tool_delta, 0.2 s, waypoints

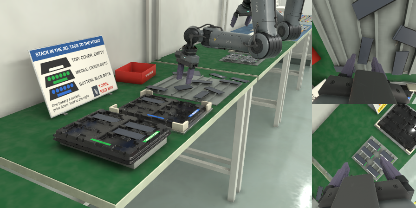R 521 254 2074, -16 88 45, 93 -2 37, 94. L 133 431 1462, -14 99 6, 65 13 -75, 50. Base. Camera 481, 0 36 93, 100 -1 0

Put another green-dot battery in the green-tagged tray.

R501501500 L501502517505499501500
